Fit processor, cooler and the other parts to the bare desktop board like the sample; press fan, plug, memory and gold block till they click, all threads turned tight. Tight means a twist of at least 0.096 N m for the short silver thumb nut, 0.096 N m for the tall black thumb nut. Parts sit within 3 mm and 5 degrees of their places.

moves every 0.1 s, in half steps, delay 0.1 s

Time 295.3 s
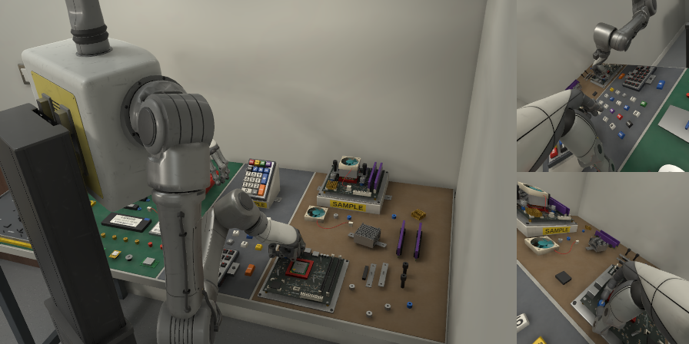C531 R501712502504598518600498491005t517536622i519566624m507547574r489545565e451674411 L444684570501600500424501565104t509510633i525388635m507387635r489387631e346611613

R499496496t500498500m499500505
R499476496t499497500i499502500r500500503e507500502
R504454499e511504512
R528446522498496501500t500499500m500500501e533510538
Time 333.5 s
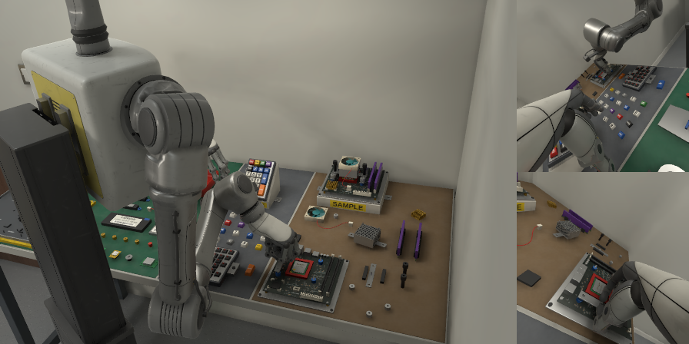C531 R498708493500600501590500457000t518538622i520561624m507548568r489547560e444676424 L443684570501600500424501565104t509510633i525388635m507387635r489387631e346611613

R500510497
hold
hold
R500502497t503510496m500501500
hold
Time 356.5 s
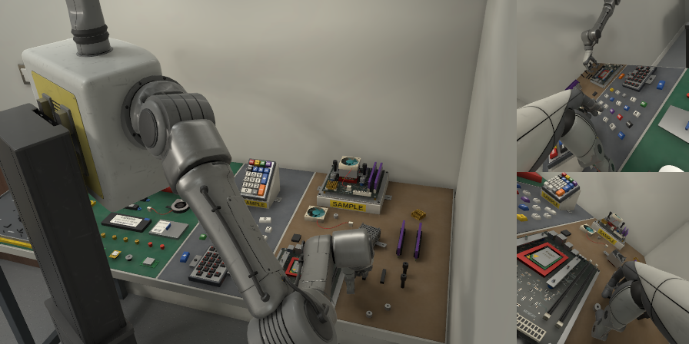C531 R540711474501600502535498594013t516530622i518571624m507547580r489543571e499637371 L444684569500600500424500565104t509510633i525388635m507387635r489387631e346610614

hold
hold
R499506498
R498514501
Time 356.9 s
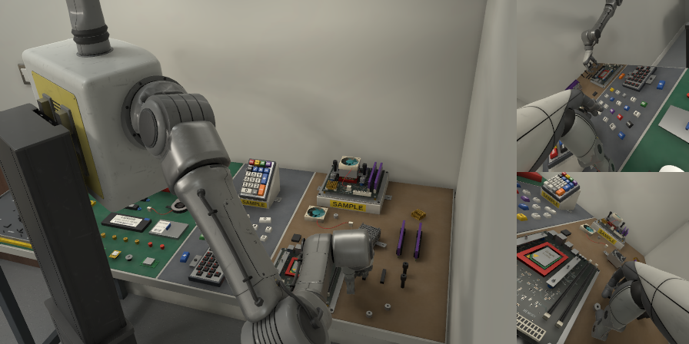C531 R540711474501600502535498594013t516530622i518571624m507547580r489543571e497640372 L444684570500600500424500565104t509510633i525388635m507387635r489387631e346610614

R498520501
R499520498
R499516498
R499510498t500501500i499498500
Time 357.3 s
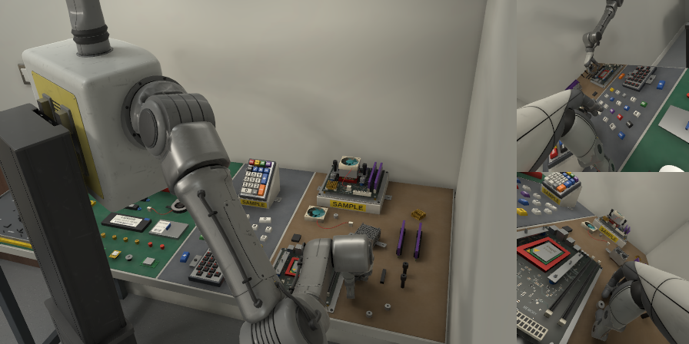C531 R540716474501600502535498594013t516530622i518571624m507547580r489543571e496642373 L444684570500600500424500565104t509510633i525388635m507387635r489387631e346610614

R499504498t501505500i500495500
hold
Rt501505500i501495500
Rt501505500i501495500
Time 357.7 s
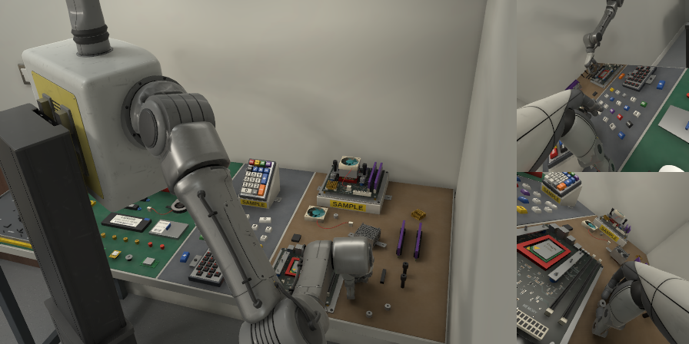C531 R541716474501600502535498594007t517535622i518568624m507547580r489543571e496642373 L444684570500600500424500565104t509510633i525388635m507387635r489387631e346610614

Ri501495500
Rt501504500i501495500
Rt500501500i500498499
Rt500504499i500496498m500500499r500501499
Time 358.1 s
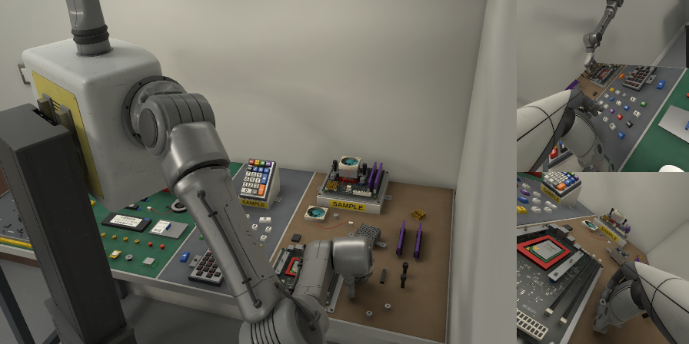C531 R541716474501600502535498594001t518538622i519565625m507547580r489543571e496642373 L444684570500600500424500565104t509510633i525388635m507387635r489387631e346610614

Rt501506497i501493496m500500496r500500497
R497498500500498500500t500506497r500500497
R493488500502486499500t500507498m500500497r500500497
R488474504502470499500t500506499m500500497r500500497
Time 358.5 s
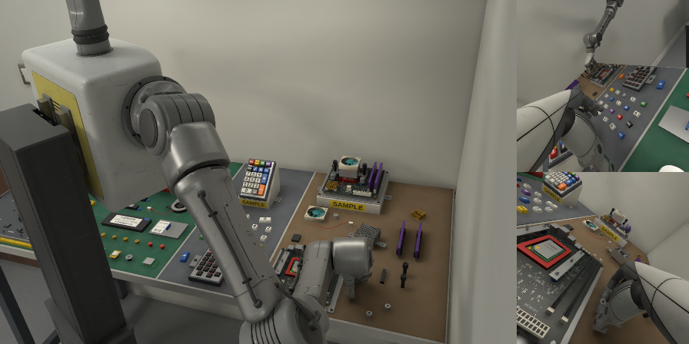C531 R540716474501600502532498595000t518539622i519564623m507547576r489543568e497640373 L444684569500600500424500565104t509510633i525388635m507387635r489387631e346610614

R476464508500440500500m500500497r500500497
R465460510498412501500m500500497r500500497e656356525
R463458507498396501500m500500497r500501497e663344554
R464458504500392503500e632378572
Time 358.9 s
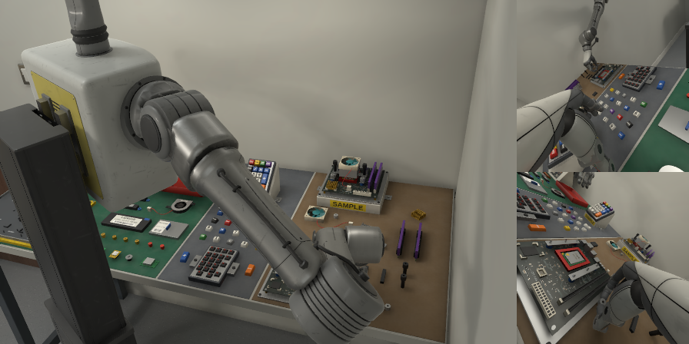C531 R535710475501600502487499599000t518539622i519564623m507547572r489544564e515624374 L444684569500600500424500565104t509510633i525388635m507387635r489387631e346610614

R460460507500388503500t501506498m500500497r500501498e592434576
R454462511500386503500
R452470513500384503500i501494498m500501498r500501498
R454478511498384504500
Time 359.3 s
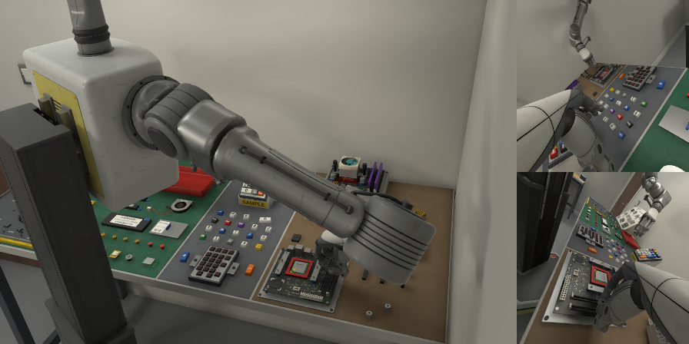C531 R527703477501600502421499562000t518539622i519564623m507547569r489545562e535608387 L444684570500600500424500565104t509510633i525388635m507387635r489387631e346610614

R455486513498384504500
R456490515497386502500m500501499r500501499
R455494513497386500500
R455496513497386500500e525530613
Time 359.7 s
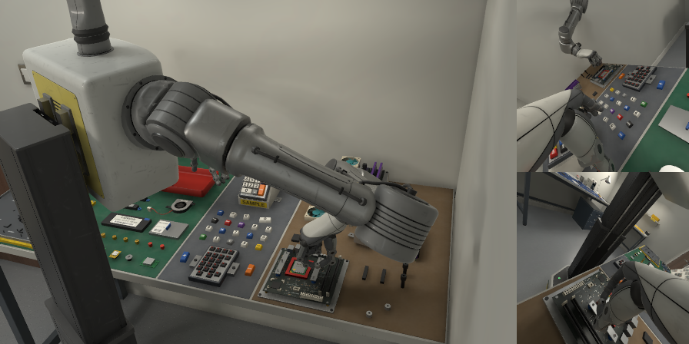C531 R518701479498600501401499486001t518539622i519564624m507549568r489546560e542614405 L444684570500600500424500565104t509510633i525388635m507387635r489387631e346610614

R455500510497384500500
R457500512497384500500
R455502513499386498500e506526610
R455504513499386498500e512500622
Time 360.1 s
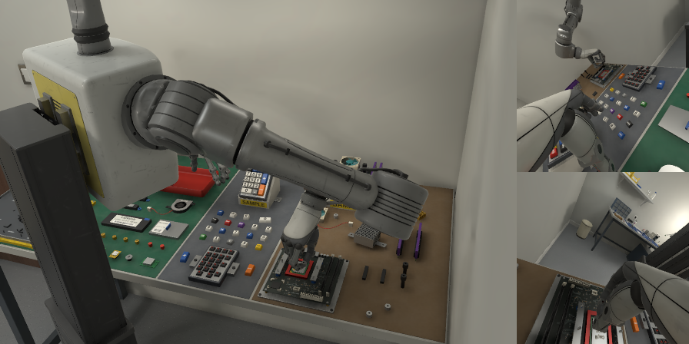C531 R510701481499600499441498419001t518539622i519564624m507549568r489546560e546620425 L444684570500600500424500565104t509510633i525388635m507387635r489387631e346610614

R454506511499386498500e517470646
R457506512499386498500e511456658
R458508511499388498500e495456660
R460508507499392498500e479472641
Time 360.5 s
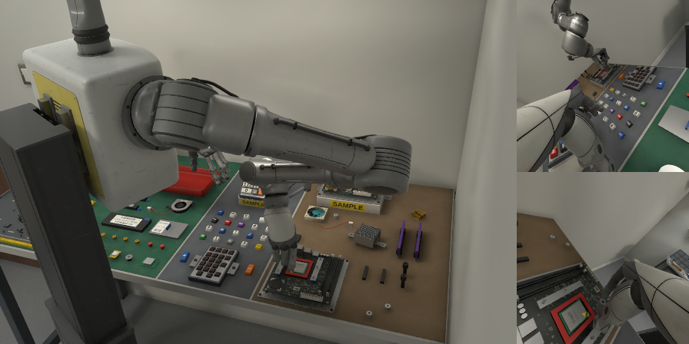C531 R501703484500600499517499402001t518539622i519564624m507549568r489546560e548617453 L444684570500600500424500565104t509510633i525388635m507387635r489387631e346610614

R465506503499410498500
R474506502498434501500
R487508499500464500500
R495510496
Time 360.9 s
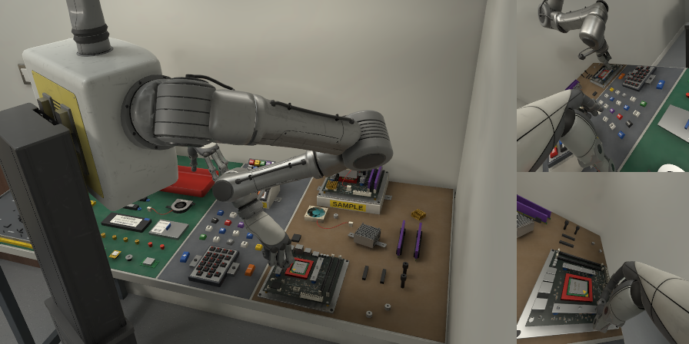C531 R495704486502600498569498427001t518539622i519564624m507549568r489546560e544614474 L443684570501600500424501565104t509510633i525388635m507387635r489387631e346610614

hold
R499504498
hold
hold
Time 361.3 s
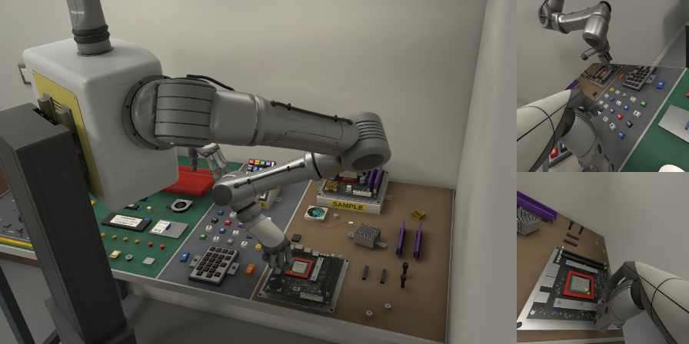C531 R494706486502600499570498429001t518539622i519564624m507549568r489546560e542616476 L444684570501600500424500565104t509510633i525388635m507387635r489387631e346610614

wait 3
R502500496
Rt501507497
hold
hold
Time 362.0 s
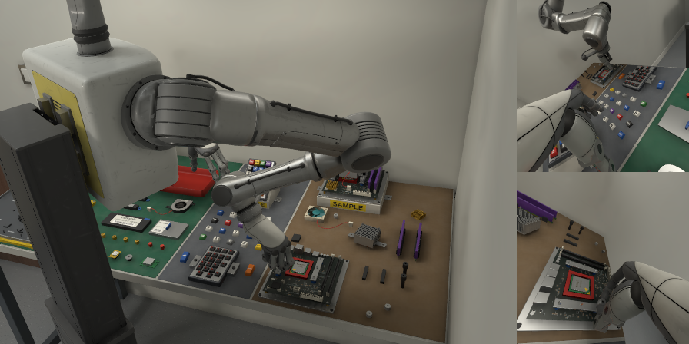C531 R495706485502600499570498429001t518539622i519564624m507549568r489546560e543616475 L444684570501600500424501565104t509510633i525388635m507387635r489387631e346610614

hold
hold
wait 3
R498502497499500498500
R496506495498500497500
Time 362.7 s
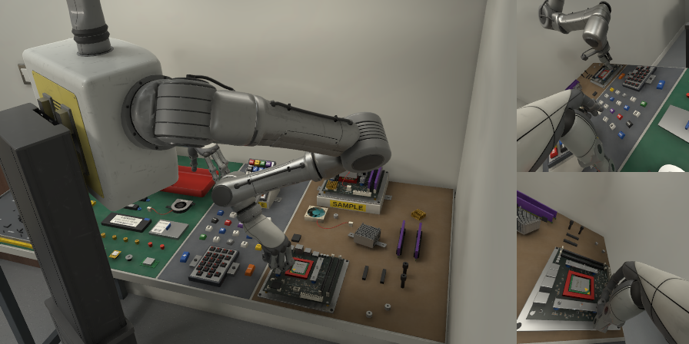C531 R495706485502600499570498429001t518540621i519564624m507549568r489546560e543616475 L444684570501600500424501565104t509510633i525388635m507387635r489387631e346610614

R496510495
R499514498
R499510498
R500506497
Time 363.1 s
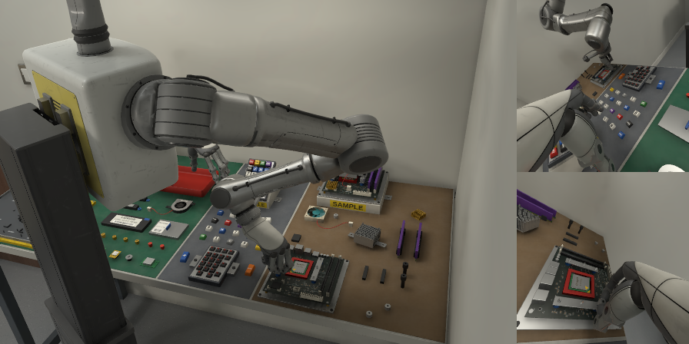C531 R494708485503600498570496429001t518539621i519564624m507549568r489546560e541617476 L444684570501600500424501565104t509510633i525388635m507387635r489387631e346610614

R500502497
hold
hold
R500500497500548500500t501508498i501493497r500500501
R500498500501596502500t501512496i501489495
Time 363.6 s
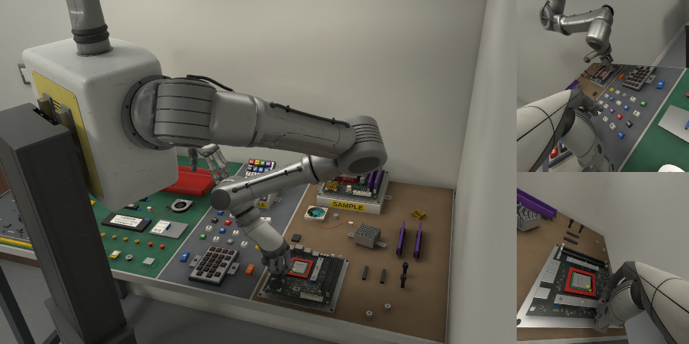C531 R494709485503600498570496429001t518539621i519563623m507549568r489546560e541618476 L444684570501600500424501565104t509510633i525388635m507387635r489387631e346610614

R500498500501622502500t501512496
R500500500501624502500t501512495i502489495
R502500499501626502500t501512495
R502498499501626502500t501512495
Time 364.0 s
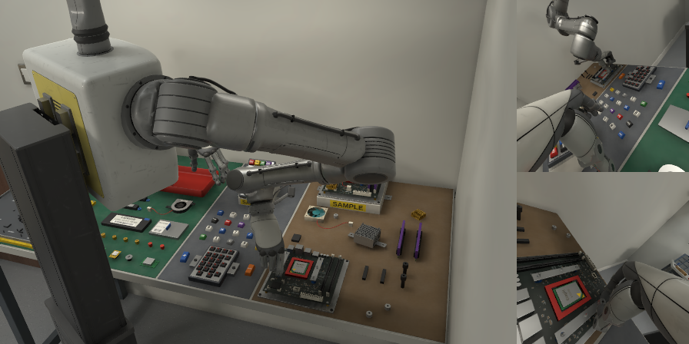C531 R494708486501600497503496400000t518540622i519563623m507549568r489546561e545618464 L444684570501600500424501565104t509510633i525388635m507387635r489387631e346610614

R502498499501626502500t501512496r500500499
R503500498501626502500t501512496
R505502496501626502500t501512495
R505500496501626502500t501513495
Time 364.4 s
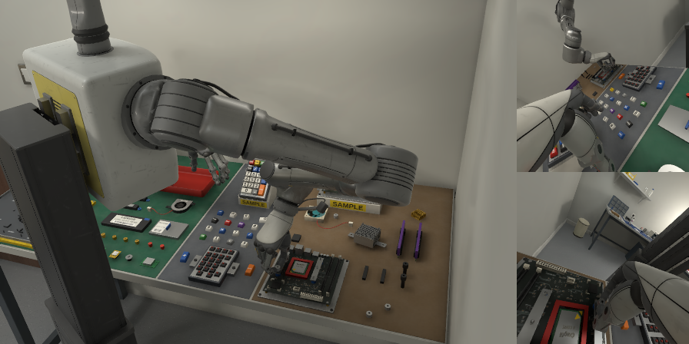C531 R494708487498600497425497434000t518539622i519563623m507549568r489546560e548618441 L443684570501600500424501565104t509510633i525388635m507387635r489387631e346610614

R505500496503626500500t501512495
R504498495503626500500t501512495
R504498495503624500500t501512496
R502500493503624500500t501512496
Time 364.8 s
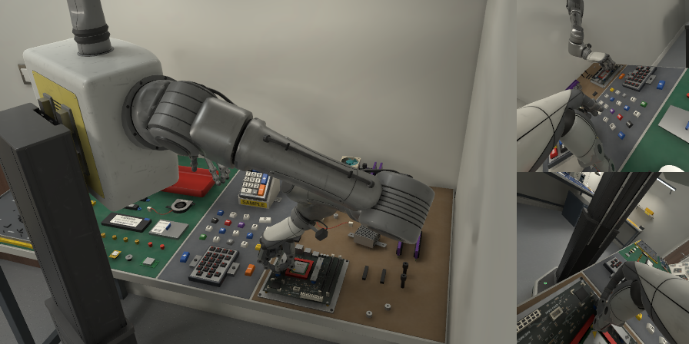C531 R495708487498600500403498526000t518540621i519563623m507549568r489546560e542617407 L444684570501600500424501565104t509510633i525388635m507387635r489387631e346610614

R501498494503618500500t501512496
R498498494504612499500t501511496e365578366
R496498495503610498500t500511496i502488495
R496498495503612498500t501512495
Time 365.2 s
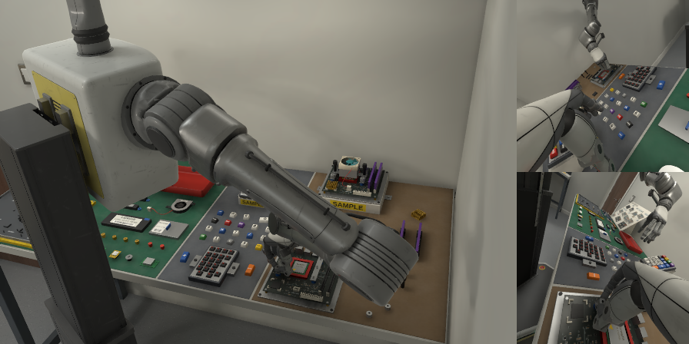C531 R495708486498600501443498582000t518540622i519563623m507549568r489546560e527624387 L444684570501600500424501565104t509510633i525388635m507387635r489387631e346610614

R498498497502616496500t501512495i502489495
R498500497502622496500t501512495
R498500494500628497500t501512495
R496498495498628497500t501513495
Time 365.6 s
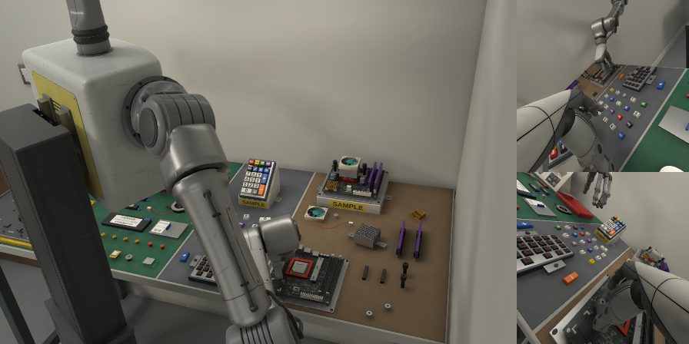C531 R495708486499600503519497598000t518539622i519562623m507549568r489546560e482649374 L444684569500600500424500565104t509510633i525388635m507387635r489387631e346610614

R496498495498626497500t501513496e228570636
R496500495496626498500t501512496e314544635
R495500496496626498500t501512495e419536616
R496500498498626497500t500512495e499540600
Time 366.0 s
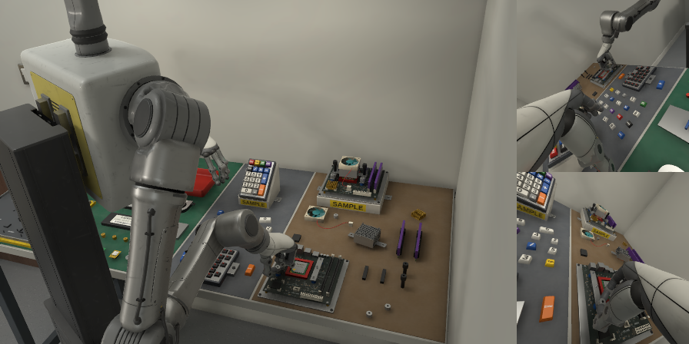C531 R495708485501600502588499547000t518540622i519563623m507549568r489546560e431664395 L443684570501600500424501565104t509510633i525388635m507387635r489387631e346610614

R499500498499624498500t500511496e506540614
R499498498499620498500t500511496e486532637
R497498500497596500500t500507498i501495498e492522615
R497498500497556500500t500501500i500501501e511516563
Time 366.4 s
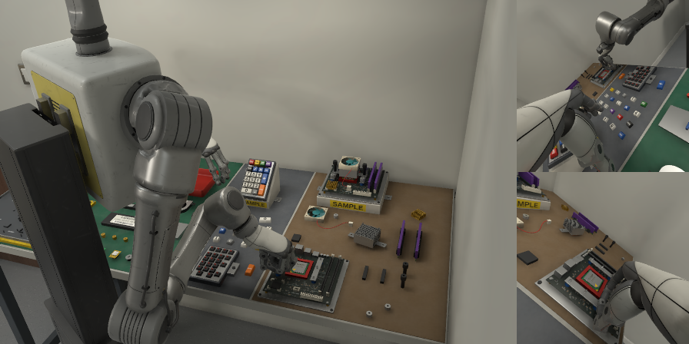C531 R494709485502600500593498464001t518538622i519562623m507549568r489546560e429671417 L444684570501600500424500565104t509510633i525388635m507387635r489387631e346610614

R502498499498496501500i500501500e534508485
R505496496500434500500t500500499e561498406
R506496495500392500500t500499499i500500499
R504496495500378500500i500501499e618464340
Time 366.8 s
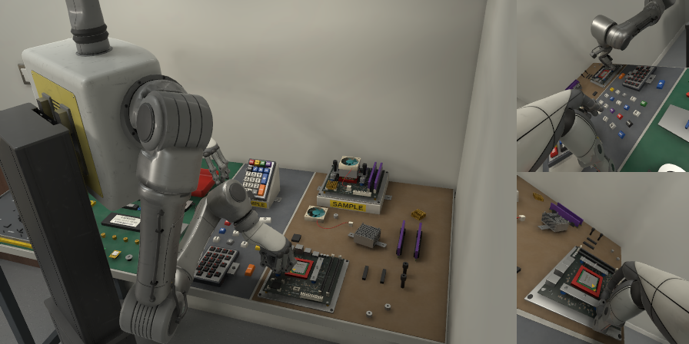C531 R494708485502600499592498460003t518538622i519565624m507549568r489546560e435673416 L444684570501600500424501565104t509510633i525388635m507387635r489387631e346610614

R503498498500374500500t500500499i500502500
R503498500501374502500e670424359
R501498502501374502500
R500498500502376503500e704386413
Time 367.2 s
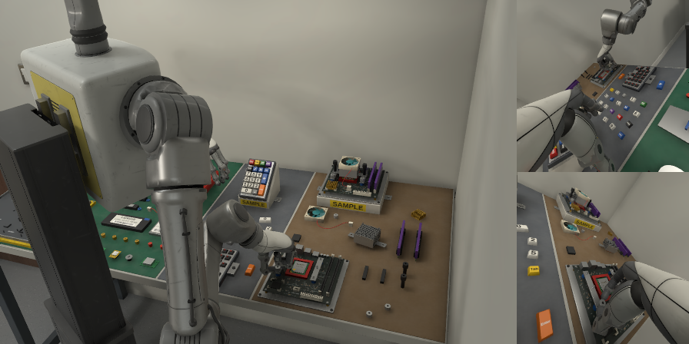C531 R495708485503600500590497544005t517536621i519566623m507549568r489546560e462663387 L443684569501600500424501565104t509510633i525388635m507387635r489387631e346610614

R499498498502376503500
R499496498502374503500t500501500
R500496500502376503500
R502496499501380504500m500499502r500499502e688366568
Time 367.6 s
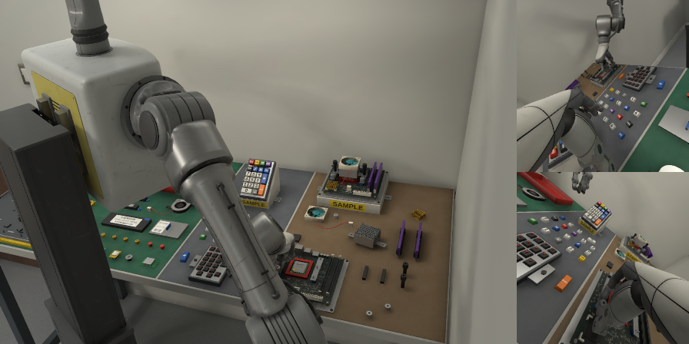C531 R495708486502600501523498597005t517536621i519566623m507549568r489546560e502640376 L444684569500600500424500565104t509510633i525388635m507387635r489387631e346610614

R503496498500384503500e659384590
R503496500500390503500e631402605
R500496500500394503500t500499501m500499504r500499504e610418620
R498494501498396504500m500499505r500499504e601420642
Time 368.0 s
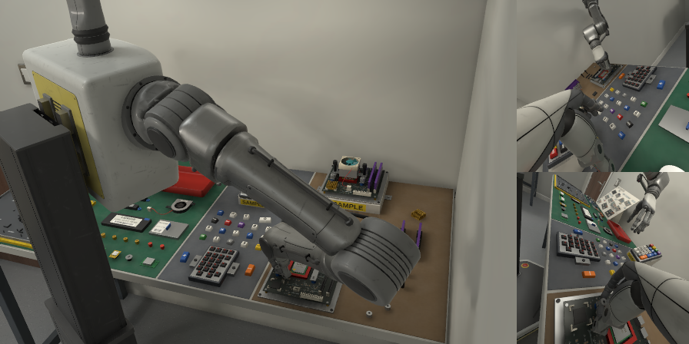C531 R495709486501600502445499584005t517536621i519566623m507548569r489545562e534618392 L444684570500600500424500565104t509510633i525388635m507387635r489387631e346610614

R496494501498396504500m500500505r500499504
R497494502497390502500e565450661
R496496501496382501500m500500502r500500502
R493496500497376502500m500500502r500500502
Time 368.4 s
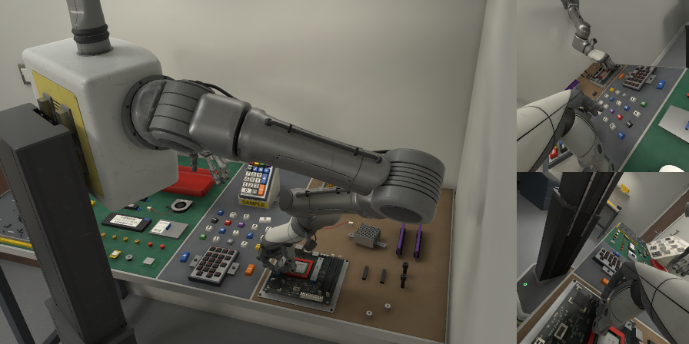C531 R495708486499600502403499525005t517536622i519567624m507547575r489544566e550605420 L444684570500600500424500565104t509510633i525388635m507387635r489387631e346610614

R494496499497374502500
R494496499497374500500t500499500m500500502r500499502e497504648
R496496498496374498500m500500502r500499503
R497498500496374498500m500500502
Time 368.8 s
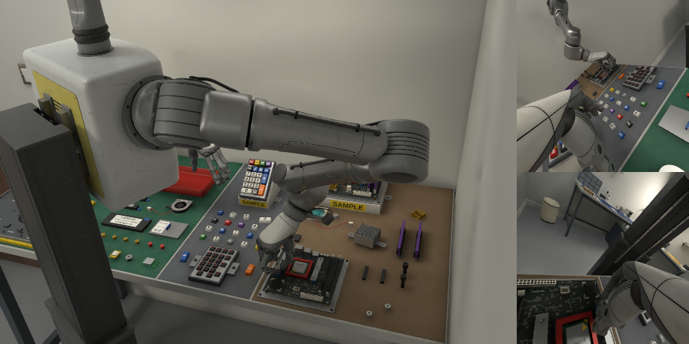C531 R494708486498600500418499443006t517535622i519567624m507547577r489544569e553605447 L444684570500600500424500565104t509510633i525388635m507387635r489387631e346610614

R496498498497376500500e470504628
R498498497499376498500
R499498496500374497500m500500501
R498500497499374498500i500496500
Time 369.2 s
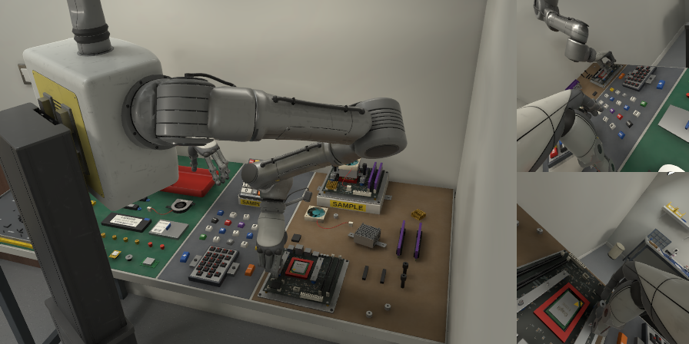C531 R494708485499600498491498400006t517534622i519567624m507547579r489543571e548605472 L444684570500600500424500565104t509510633i525388635m507387635r489387631e346610614

R499498498499374498500i500495500
R499498498499406498500i500495500
R499498498502452499500i500495500
Rt500502500i500498499
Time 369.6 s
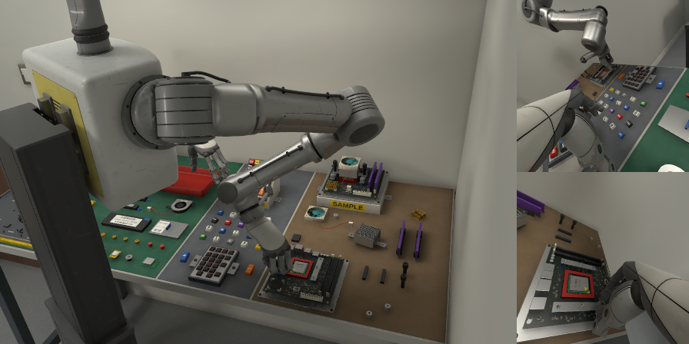C531 R494708485501600498566498425005t517534622i519563624m507547580r489543571e540606489 L443684570501600500424500565104t509510633i525388635m507387635r489387631e346610614

Rt500507498i501493496m500500498r500501498
Rt501511496i502490494m500500496r500500497
R499500498500530500500t501512496i502488494r500500497
R499498498500578500500t501512496m500500497r500500497
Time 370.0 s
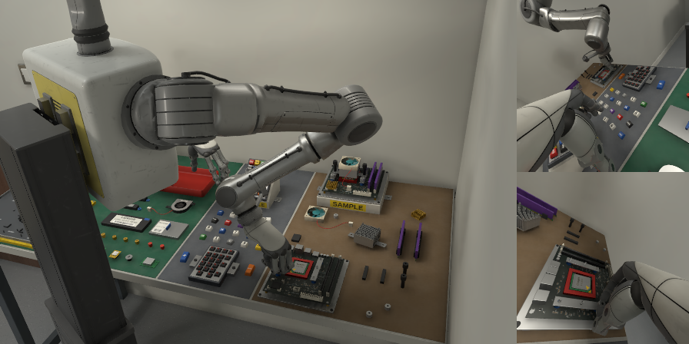C531 R494708485501600499570498429002t517536622i519562623m507547578r489544569e539606490 L444684570501600500424500565104t509510633i525388635m507387635r489387631e346610614

R500498500500612500500t501513496i503487493m500500497r500500497
R500498500500624500500t501513495m500500497r500500497
R500498500500624500500t501513495i502487493m500500497r500501497
R500498500501626502500t501513495m500500497r500501497
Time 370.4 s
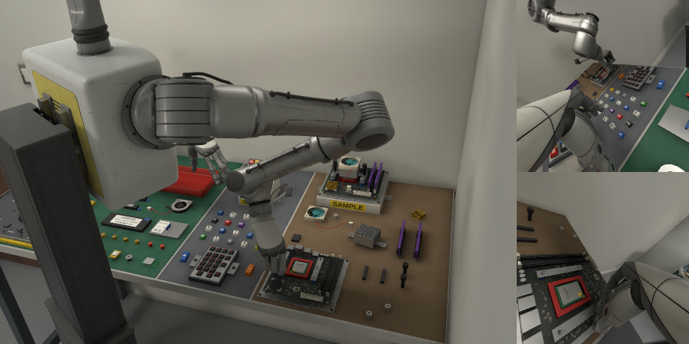C531 R494708485501600498512498401000t518537622i521561623m507547573r489543565e545606477 L444684570501600500424501565104t509510633i525388635m507387635r489387631e346610614

R502498499501626502500t501513496m500500497r500501497
R503498500501626502500t501513496m500500497
R503498500501624502500t501513496m500501498r500501498e517492371
R503498498501624502500t501513495m500501498
